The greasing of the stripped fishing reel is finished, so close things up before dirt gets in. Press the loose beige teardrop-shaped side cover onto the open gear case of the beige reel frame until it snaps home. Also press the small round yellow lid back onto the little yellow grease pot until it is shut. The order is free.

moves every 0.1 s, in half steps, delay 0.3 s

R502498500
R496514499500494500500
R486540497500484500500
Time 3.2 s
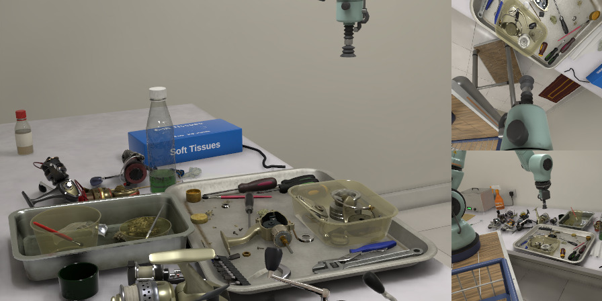C517 R546537486500600500409500541040e599411469

R477564493500474500500
R469584491500468502500
R468594489500464502500
R468594489500464500500
R469586491500466500500
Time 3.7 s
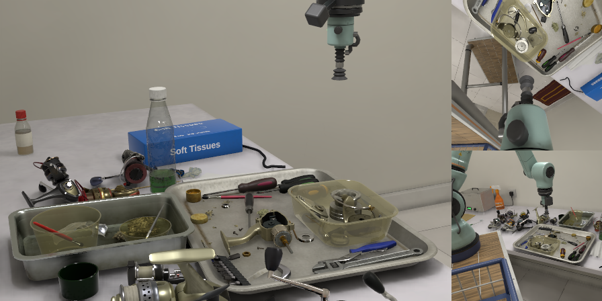C517 R540553484500600500402500520040e586420470

R473576492500470502500
R481558494500476502500
R487538495500484502500
R492520498500492502500
hold
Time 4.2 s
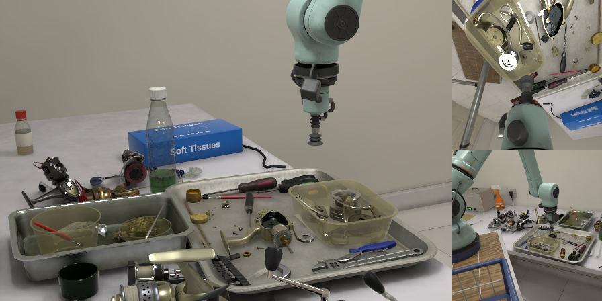C517 R532573482501600500400501493040e568437470

hold
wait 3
R504494501
hold
hold
R504500501
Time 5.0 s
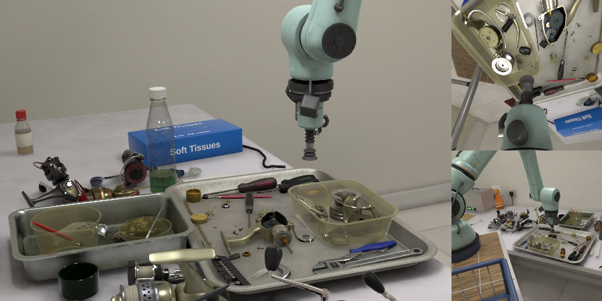C517 R531576482500600500401500490040e566439470

R503506503500500508500
R505514505500500518500
R507524506500500527500
R507530506499500533500
R507530508499500534500
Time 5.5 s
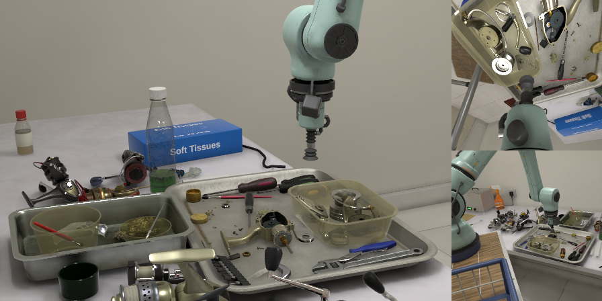C517 R531577482495600500401495490040e566440469

R507530508500500535500
R508530508501500533500
R507528508499500533500
R505522505500500529500
R503518505500500520460
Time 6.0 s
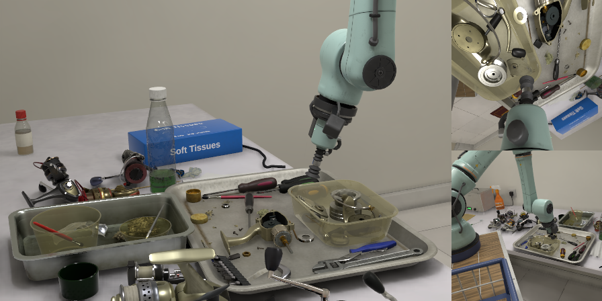C517 R533587484463593500408463490040e560450461

R499522504499500512500e482534508
R495526503e484530509
R494520501
R496512499
R498504500
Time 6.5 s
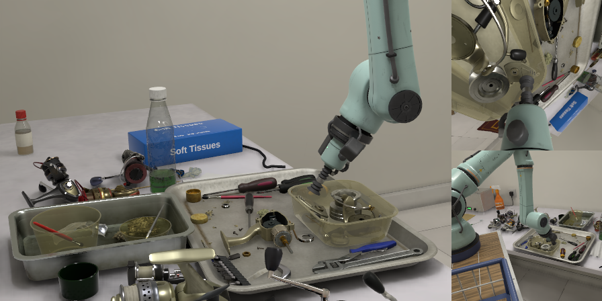C517 R533593485449586500415449490000e554461462

hold
hold
R504474501
R504450501500502500500
R502438500497514497500
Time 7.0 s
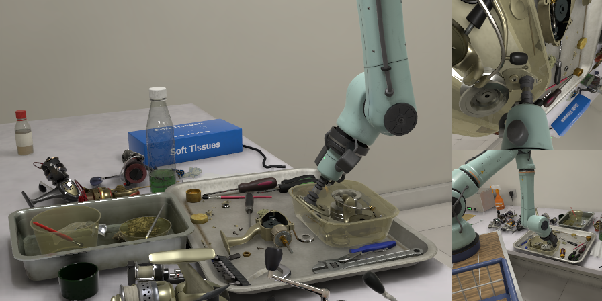C517 R532596485448586500415449490000e553463462

R502436500493526492500
R497438495492532490500
R494446490492534488500
R490464490492536488500
R488480489492536490500
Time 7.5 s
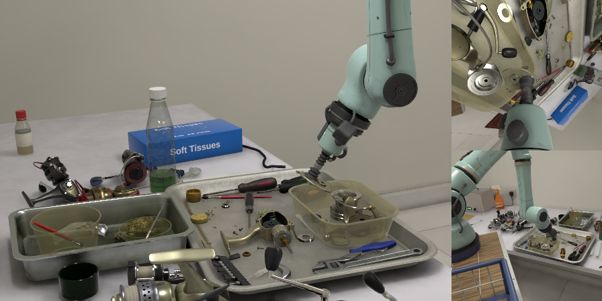C517 R532582485452587503413451503000e562446460

R488490487494534490500
R487494485494534489500
R485496484492536488500
R483498484492536490500
R482500482492534490500
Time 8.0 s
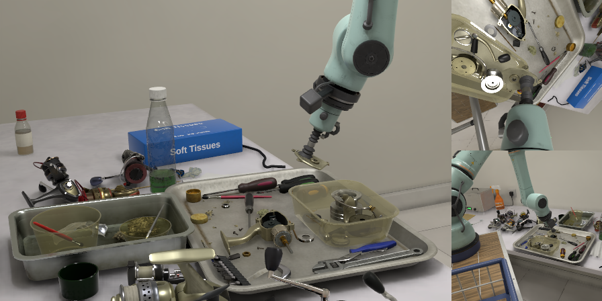C517 R529575481463592511415462536000e567441450

R484500480492534488500
R483500482492534488500
R482500482492536490500
R483500482492536490500
R483500482492534490500
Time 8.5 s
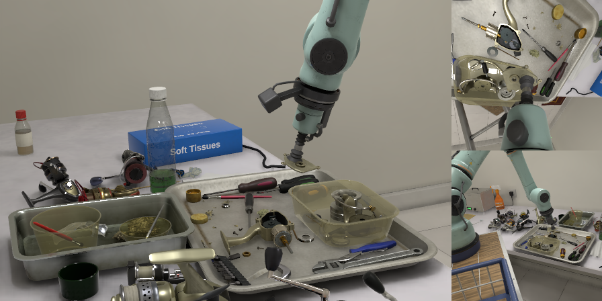C517 R524575476478596514429474565000e568446440

R482500482492534490500e496526471
R483500482492534490500e495528474
R485500482494530490500e493522484
R487500487493526492500e493516492
R492500490495520495500e495512497
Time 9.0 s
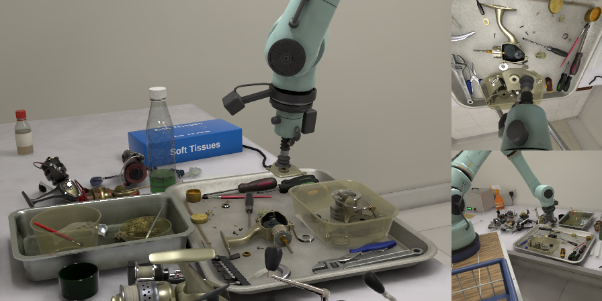C517 R518576470492599512453486587000e566452432

R495498495497512497500
hold
R502498500500502500500
hold
hold
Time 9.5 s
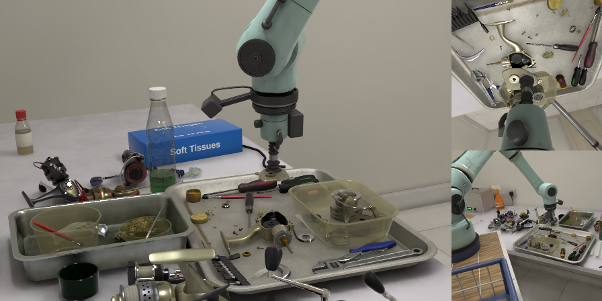C517 R515576467499600508470492595000e565455431

hold
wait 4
R502524502500496498500
R499548504503494497500
R499556504505494495500
R503552505503494497500
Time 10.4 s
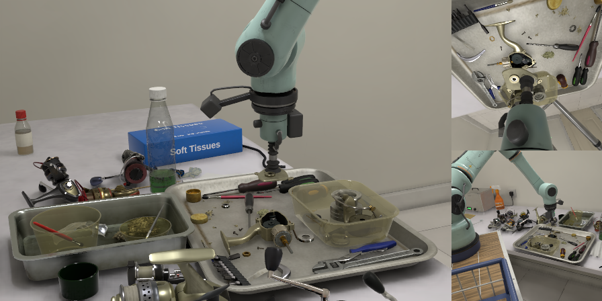C517 R515580468500600509469491595000e564457431

R503544503
R502534502500500500500
R502524502
R503518503
R504516501
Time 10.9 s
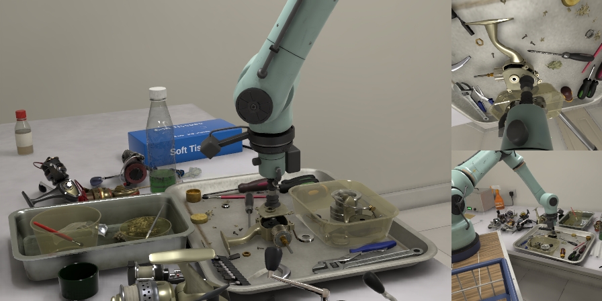C517 R515592468502599511465490593000e559468431

R502518500
R502526500
R500528498
R500522498
hold
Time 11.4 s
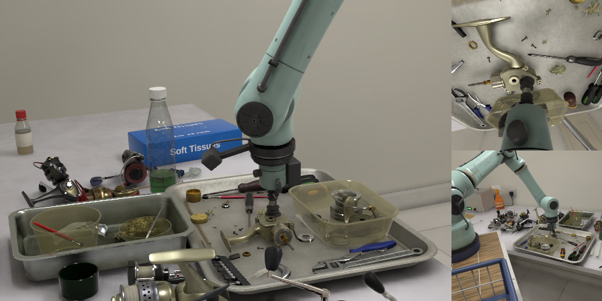C517 R515596469502599510465491593000e558471432

hold
R503516497
R503512497502500498530
R503506497
R503498497
R502488498
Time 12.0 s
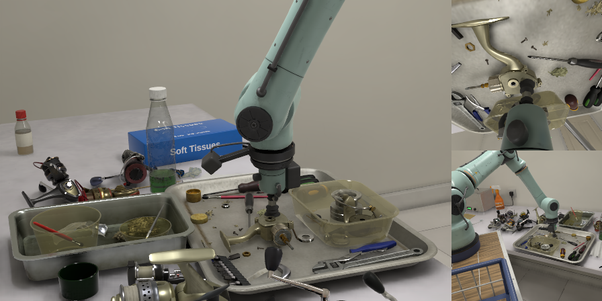C517 R515597469501599510466491593000e557471432

R502472500
R502454500
R486446509500500500500
R454450521496500501500
R427466533491500502500e480504545
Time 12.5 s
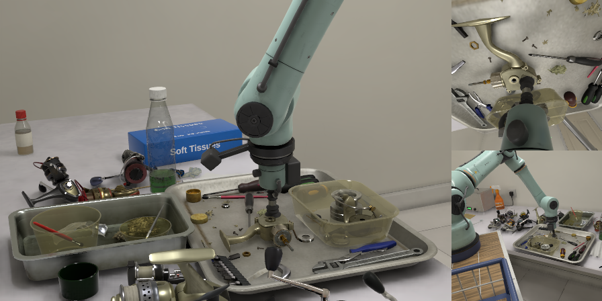C517 R515591468502599511465490593040e560467431

R415484541489500502500
R416494539489500502500
R422496536491500502500
R443498528493500503500
R461496520495500503500
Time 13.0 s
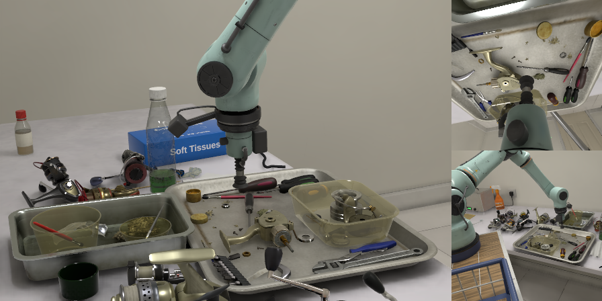C517 R498584476501600505465496594040e554470443

R479496510
R493498505
hold
hold
hold
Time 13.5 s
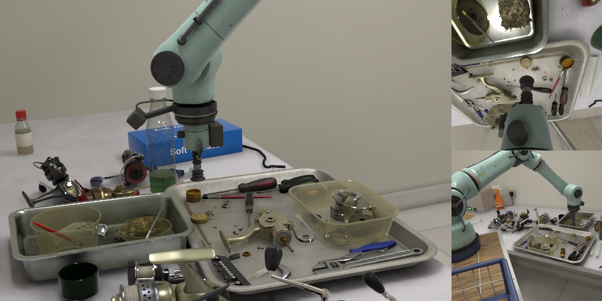C517 R485584481500600500466500594040e551475451

hold
hold
hold
R502496498
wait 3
R504518499
R504540499
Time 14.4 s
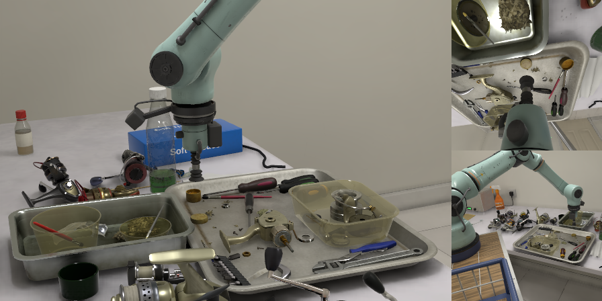C517 R485584481500600500465500594040e551475451

R504548499
R504548499500500500460
R504538499
R504528501
R502518502
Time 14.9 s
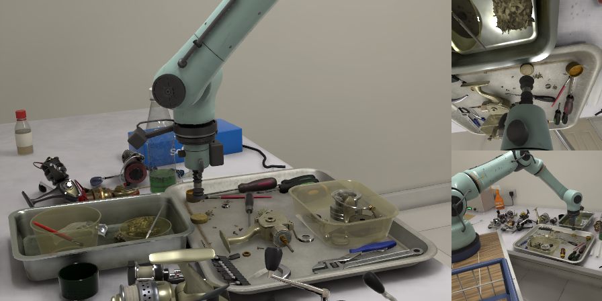C517 R486594481500600500465500594040e549482451

R502512500
R502504500
hold
hold
hold
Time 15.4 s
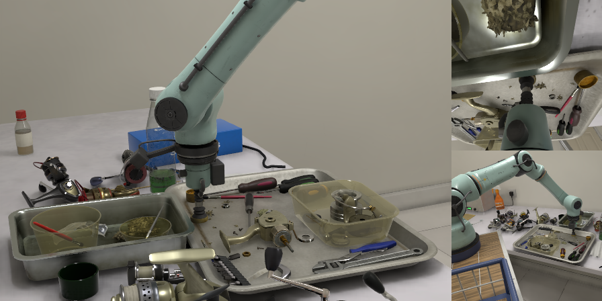C517 R486600481500600500465500594000e548487452

hold
hold
R502498502
hold
hold
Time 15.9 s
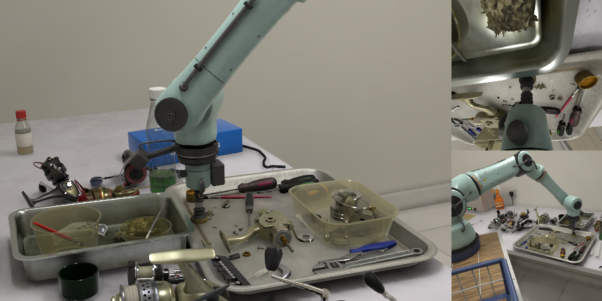C517 R486600481500600500465500594000e548487452

hold
R502474500
R502452502
R498436520
R493434539
R489448561
